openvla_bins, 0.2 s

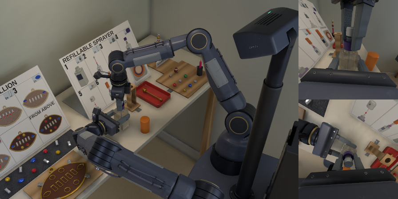R -120 22 1586, 0 74 68, 11 -67 73, 32. L -116 60 1628, 64 -41 65, 76 44 -48, 49. Base. Camera 1214, 0 -74 -67

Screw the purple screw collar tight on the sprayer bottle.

128 128 128 128 128 128 1 128 128 128 128 128 128 92 128 128 128
